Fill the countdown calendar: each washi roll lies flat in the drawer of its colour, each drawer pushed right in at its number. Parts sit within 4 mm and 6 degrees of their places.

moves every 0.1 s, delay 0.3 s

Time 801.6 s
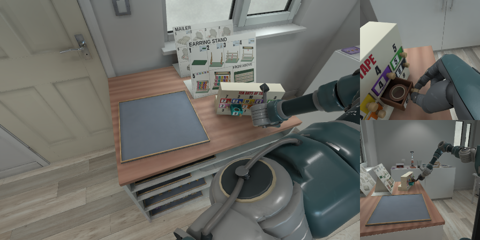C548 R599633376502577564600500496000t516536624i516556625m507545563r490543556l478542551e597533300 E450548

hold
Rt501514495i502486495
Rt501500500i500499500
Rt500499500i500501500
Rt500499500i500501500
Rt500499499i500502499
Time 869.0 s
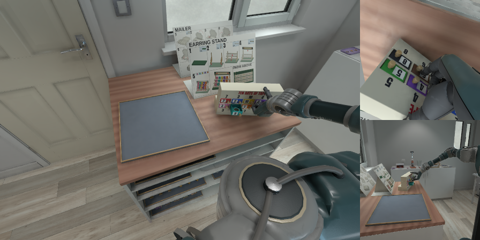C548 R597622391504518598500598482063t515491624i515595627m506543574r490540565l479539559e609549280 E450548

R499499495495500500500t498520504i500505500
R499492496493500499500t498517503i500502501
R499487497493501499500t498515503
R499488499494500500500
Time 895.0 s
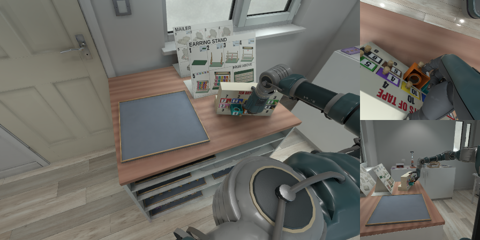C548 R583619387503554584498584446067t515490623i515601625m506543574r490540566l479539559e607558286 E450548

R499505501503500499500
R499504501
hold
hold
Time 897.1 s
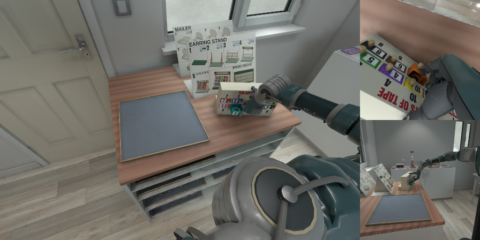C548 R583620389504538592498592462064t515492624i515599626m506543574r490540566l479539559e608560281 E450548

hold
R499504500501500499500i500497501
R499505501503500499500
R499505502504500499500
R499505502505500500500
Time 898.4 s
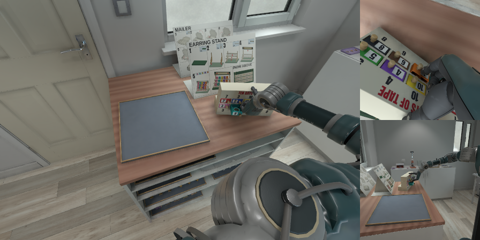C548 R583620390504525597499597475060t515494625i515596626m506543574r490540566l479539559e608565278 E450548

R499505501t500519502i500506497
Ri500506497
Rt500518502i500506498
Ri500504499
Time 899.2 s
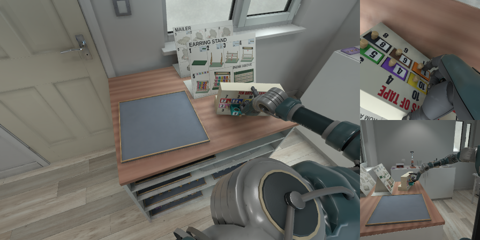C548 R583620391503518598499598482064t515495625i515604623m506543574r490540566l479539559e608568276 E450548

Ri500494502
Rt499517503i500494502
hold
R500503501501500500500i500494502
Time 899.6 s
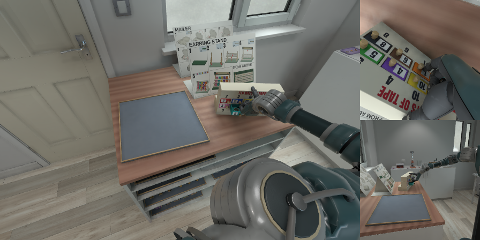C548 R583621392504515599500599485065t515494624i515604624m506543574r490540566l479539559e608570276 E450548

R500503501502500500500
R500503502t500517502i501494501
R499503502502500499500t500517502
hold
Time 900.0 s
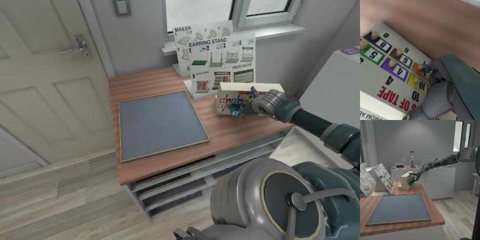C548 R583621392504515599500599485064t515493625i515602625m506543574r490540566l479539559e608570276 E450548

Ri501495501
Rt499517502
hold
R500502500500500500500i501496500
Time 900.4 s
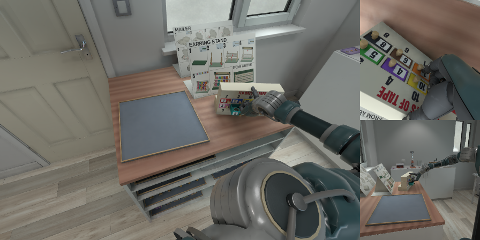C548 R583621392504514599500599486064t515493624i515600625m506543574r490540566l479539559e608570275 E450548

R499501498498500500500t499514503i501499500
R500497498498500500500
R500493498497500500500t499514503i500502499
R499491498496501500500i500505498
R499491499496501500500t500508502i500507498
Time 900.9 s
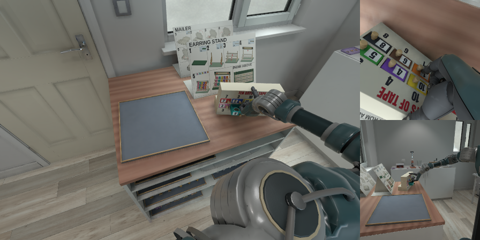C548 R583621391504517599500599483064t515492624i515598626m506543574r490540566l479539559e608569275 E450548

Rt500504501
Rt500499500
R498499499t500496499
Rt501493498
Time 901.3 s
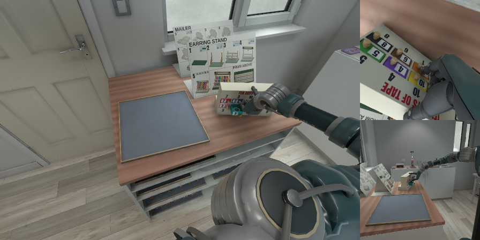C548 R583618390504522598499598478054t514502627i516598626m506543574r490540566l479539559e608565276 E450548

Rt501490498
R498497497
R498494493499499500500t500495499
R498490488498498499500
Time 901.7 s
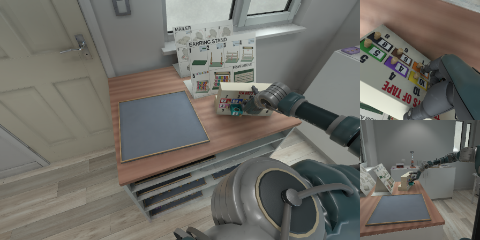C548 R583617390504522597499598478058t514499626i516601625m506543574r490540566l479539559e608565276 E450548

R499488485497497498500t500503500i499499500
R498488488494493497500t500509500i499493500
R498489493491489497500t500512500i499491500
R497491497489487496500t500511500i500492499
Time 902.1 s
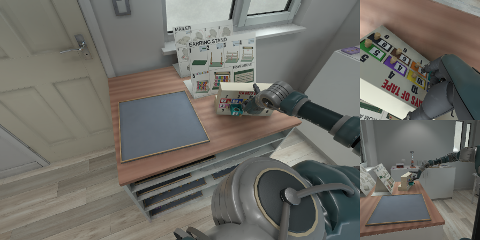C548 R583615387503523597500597477066t515491624i516601625m506543574r490540566l479539559e609563273 E450548

R497491498489486494500t500512500i500492499e499486511
R495493498489485493500t500505500i500491500
R495495497489486493500t500504500i500495500
R495498497489486492500t500503500i500496500
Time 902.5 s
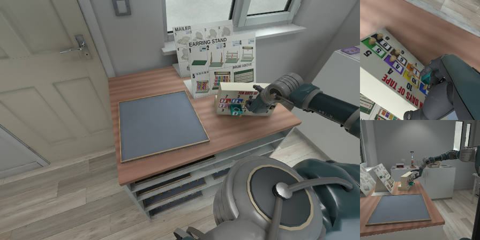C548 R582611384491535593508594466049t515504624i515591626m506543574r490540566l479539559e609555273 E450548

R495501497489486491500t500513499i501489499m501500498r500500498l500500498
R495504498490486491500t500499500i500499500m501500500r500500501l500500501
R495505498490487491500t500498500m500500501r500500501l500500501
R496506498491487490500
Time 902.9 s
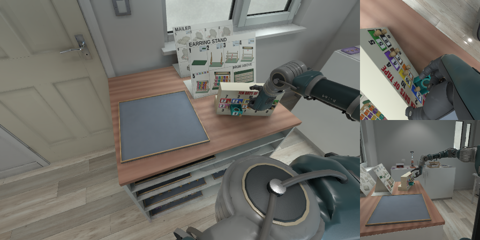C548 R580610382477551583526585455038t515510625i515583625m506543574r490540566l479539559e609550278 E450548

R496506499492487489500e494498519
R496506499492487488500
R496507499493487488500
R497508499493487487500
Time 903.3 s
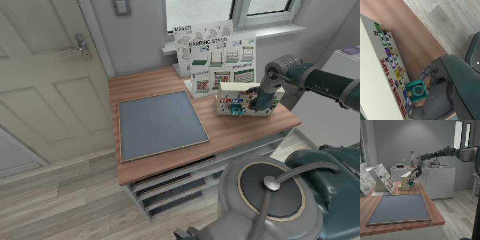C548 R578613381470566569546573450035t515512624i515581625m506543574r490540566l479539560e607546284 E450548

R497508499494487487500
R496508499495487486500
R496508499496487486500
R496508499497487486500
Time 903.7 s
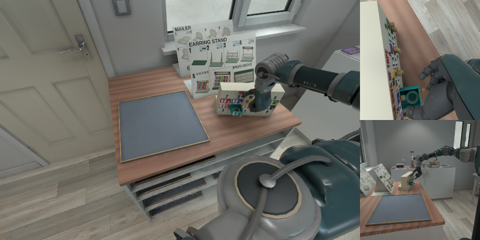C548 R577616380470578555567558454035t515512624i515581625m506543575r490540566l479539560e604544291 E450548

R496508499497487486500
R496508499498488486500e493502514
R496508498500488486500
R496507498500490489500
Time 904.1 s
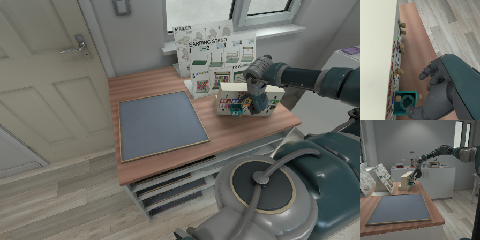C548 R576620379477586545585540466035t515512624i515581625m506543575r490540566l479539560e601541297 E450548

R498505498500494492500
R499502499500497496500
hold
hold
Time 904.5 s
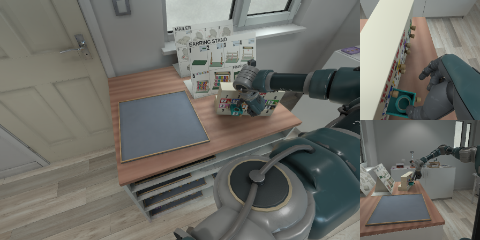C548 R575624379487591540596523481035t515512624i515581625m506543575r490540566l479539560e599541301 E450548

R501505503
R502510506
R502512506
R503511504
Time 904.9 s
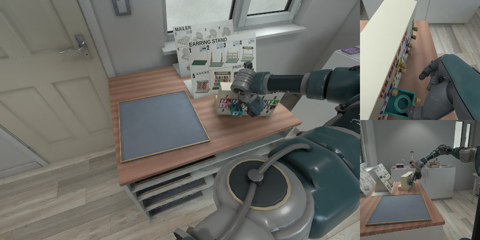C548 R575625379489591540597519484035t515512624i515581625m506543575r490540566l479539560e598541302 E450548

R503511503
R503510504501500499500
R503507504
R501504504500500500500
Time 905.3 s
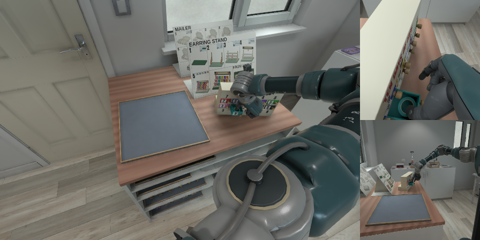C548 R577629381489591540597519483035t515512624i515581625m506543575r490540566l479539560e597542305 E450548

R501501504
R500499504
R500499504
R500499504
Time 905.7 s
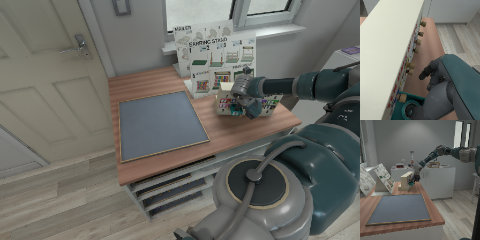C548 R578633383489591540597519484035t515512624i515581625m506543575r490540566l479539560e596543307 E450548

hold
R498497499
R496490495
R494483492500501500500
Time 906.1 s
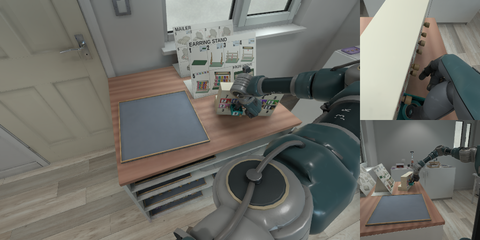C548 R578633385489591540597519483035t515512624i515581625m506543575r490540566l479539560e595543308 E450548

R493481491500504501500
R492481491499508502500e503503496
R491482493498512504500
R492484494498514504500
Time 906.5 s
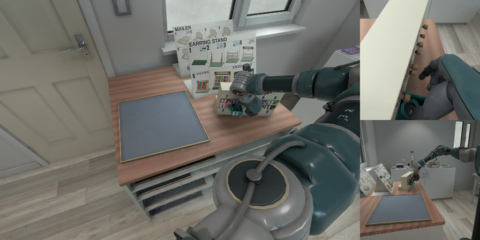C548 R577629384489591540597519483035t515512624i515581625m506543575r490540566l479539560e596542306 E450548

R494488495498511503500
R496493496499507502500
R497496498
hold
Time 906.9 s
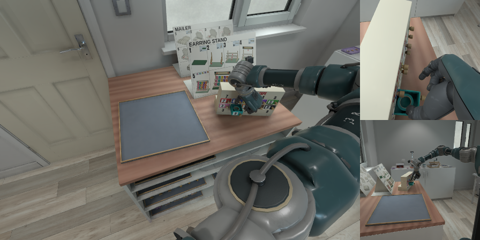C548 R574622381491591540592523468035t515512624i515581625m506543575r490540566l479539560e597543306 E450548

R499499499500500500500
R500500499
hold
hold
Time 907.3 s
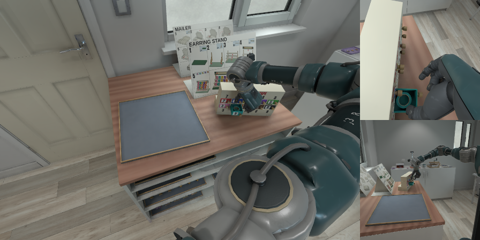C548 R573620380492591540589524462035t515512624i515581625m506543575r490540566l479539560e597544306 E450548

R503495500501498497500t500506500i500494500
R507492501503496495500t500512500i500489500
R512492501506492492500t500512500i500488500
R516496502508490489500t500507500i500496500
R518505502509489488500t500509498i501490498m500500499r500500499l500500499
R517515502510489489500t500500499i500497500m500501500r499500500l501500500
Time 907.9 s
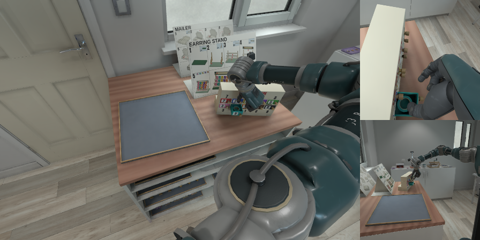C548 R575618381495591542592521466024t515520625i515574626m506543575r490540566l479539560e597543305 E450548

R514523501511489490500t500502500i500497500e500500500
R511526500511490490500t501514497i502486496m500500498r500500498l500500498
R507523499509491492500t500499501i500499500m500499500r501500500l500501500
R505517499507494495500t500501500i500498500m500500501l500500501
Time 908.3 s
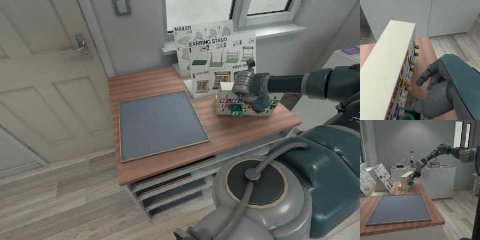C548 R583622383501584554598509484014t515527623i515567625m506544574r490540566l479539559e598540302 E450548

R502508499504497497500t499493502i498508502r500500501l500500501
R500502499t500497501i499504501
hold
hold
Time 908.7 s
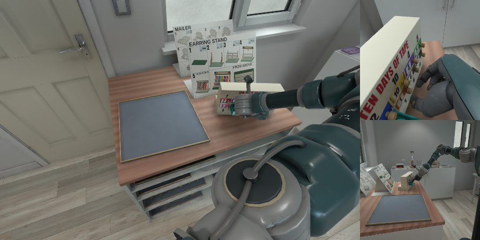C548 R586630383503577564600500496008t515530624i516562625m506543574r491540566l479539560e597540304 E450548

R500500500
R500501502
R500502504
R499502506
R500502507
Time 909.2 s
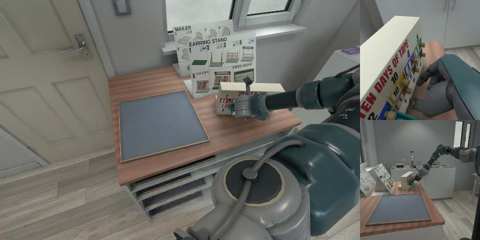C548 R586630384503577564600499496013t515527625i515566625m506544575r490540566l478539560e597541305 E450548

R500502507t500505500i500497500
R499501505t500507500i500495500
R499500503i500495500
Rt500506500i501495500
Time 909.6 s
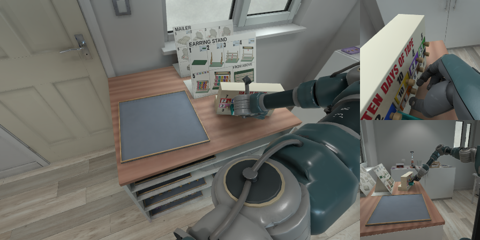C548 R587632386503577564600500496013t515527625i515566625m506544575r490540566l478539560e596542307 E450548

Rt500505500i501495500
Rt500500499i501494500
Ri501494500
Rt501512496i502490496m500500498r500500499l501500499
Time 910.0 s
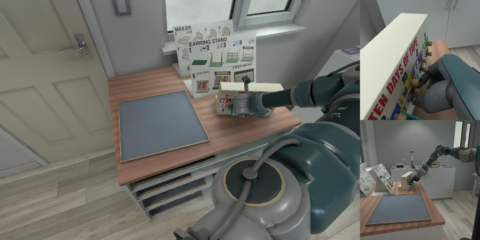C548 R586632388503577564600499496003t515534625i516560626m506544575r490540566l478539560e595542308 E450548

Rt502524492i503481491m500500497r500500497l501500497
Rt504532487i505474486m500500497
Rt502523492i503481492m500500497r500500497l501500497
R500500499t501513496i502488496m500500497r500500497
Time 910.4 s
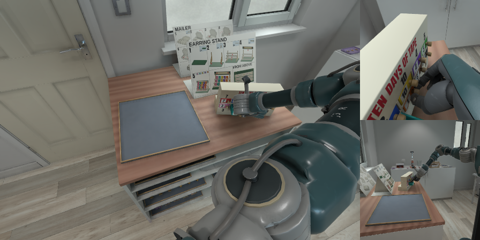C548 R586632388503577564600500496000t515535624i516556626m506544574r490540565l479539559e595542308 E450548

Rm500500497r500500497l500500498
Rm500500497r500500497l500500498
Ri502487495m500500497r500500497l500500498
hold
R500501498t502517494i503485494m500500497r500501498l500501498
R499501497t501514495i502488495m500500497
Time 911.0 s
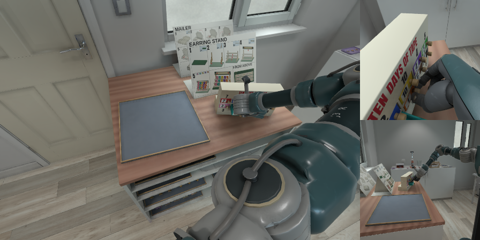C548 R586632388503577564600500496000t515536624i516557626m506544568r491540560l479539554e595542308 E450548

R499501495t502517494i503485494m500500497
R499500494t502519493i503482493m500501498r499501499l500501499
R500500493t501522492i503479491
R500499493t501524490i503476489r499501499l500501499
R500499493t500526489i501473487r500502499
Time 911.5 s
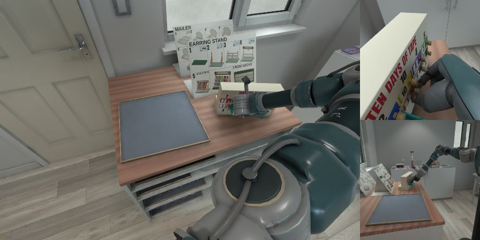C548 R586632387503577564600500496000t516537624i516558625m506544564r491541557l479540552e595542307 E450548

R499499493t500527488i500472486
R500500492i503473486
R500500492
R500500492
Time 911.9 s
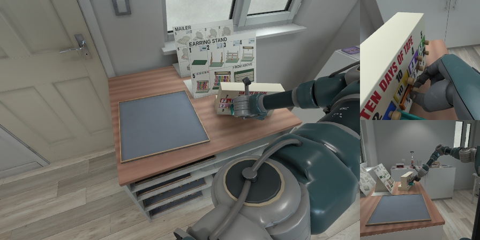C548 R586632385503577564600500496000t517537624i518557626m506545563r490542556l478542551e596542307 E450548

R500500493
R500500493
R499499493
R500499492
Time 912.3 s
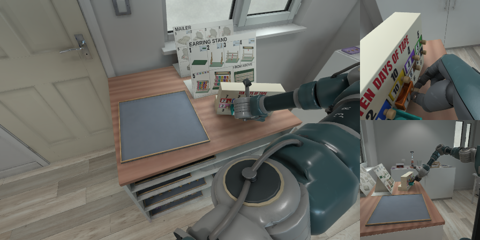C548 R586632383503577564600499496000t516537624i517557625m506545563r490543556l478542551e596541306 E450548

R500499493
R500499493
hold
R500499496
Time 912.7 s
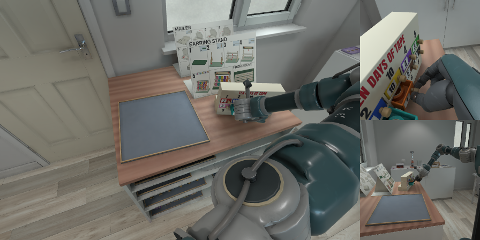C548 R586632381503577564600500496000t516537624i517557625m506545563r490543556l478542551e596540305 E450548

hold
hold
hold
Rt501515495i502486495
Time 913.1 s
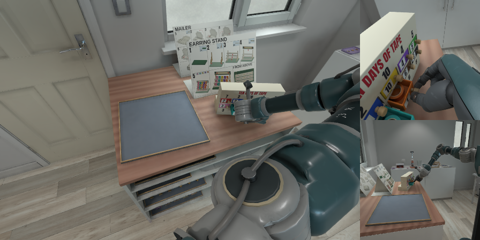C548 R586632380503577564600499496000t516537624i517557625m506545563r490543556l478542551e597540305 E450548

Rt500499500i500499500
Ri500501500
Rt500499500i499501500
Rt500499499i500502499
R499500499t500498499i500502499
Rt499492500i499508500m500498503r500498504l500499503
Ri498506500m500500506r500499503
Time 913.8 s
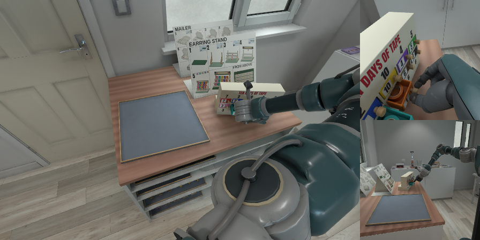C548 R586632380503577564600499496003t517534625i517559626m506545563r490543556l478542551e597540305 E450548

Rt498495500i498504500m500500506r500498507l501498506
Rt499499500m500500503r500499505
R499499499m500500502r500500504l500500503
Rm500500502r500500502l500500502
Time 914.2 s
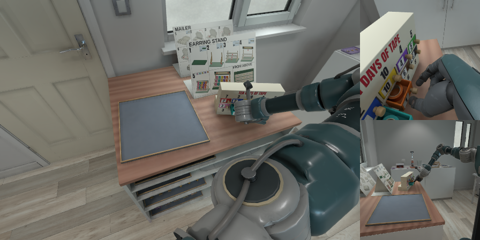C548 R586633380503577564600499496013t516527625i516566625m506544567r490542559l478540554e597540305 E450548

R499497498m500500502r500500502l500500502
R499494497m500500502e504501494
R499489495m500500502r500499501
R499484493m500500502
R499481492499502501500m500500502
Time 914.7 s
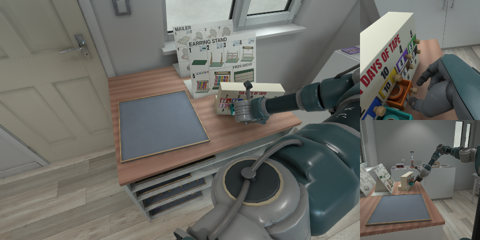C548 R586632380503577564600500496013t515527625i515566625m507544571r490541565l478539559e597540305 E450548

R499482492497505504500
R498484493495509506500t500495500i500506500m500500501
R498485494494512508500t500489500i500511500
R496485495494514510500t500484500i500516500
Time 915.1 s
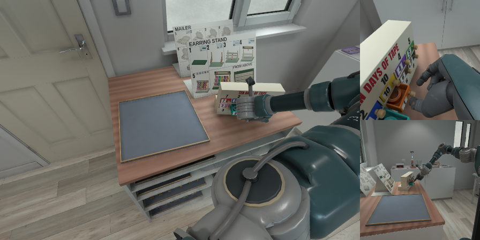C548 R586626378503577563600500495013t515527625i515566625m507544573r490540566l478539559e599538300 E450548

R496485494494515511500t500483500i500517500
R496486494495515511500t500482500i500517500
R495487495496514511500t500482500i500517500e503507497
R494487497497514512500i500512500
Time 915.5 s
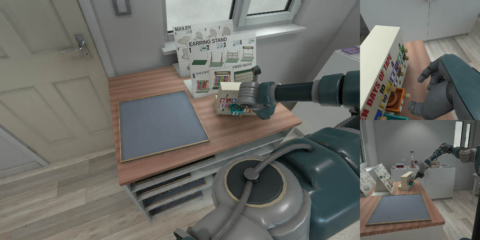C548 R585620375504582556597510478029t515517625i515577625m507544574r490540566l478539559e600537297 E450548

R493487498498514512500t500494499
R492489499499514512500
R490491501499515511500
R489493504500515511500t500499500
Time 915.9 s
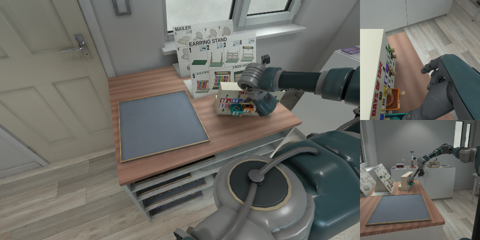C548 R583615373501586551587524458063t515495625i515600625m507544574r490540566l478539559e602539295 E450548

R489495505501515511500
R490498506502515511500
R490500507503514511500
R490501508504514511500e499511505
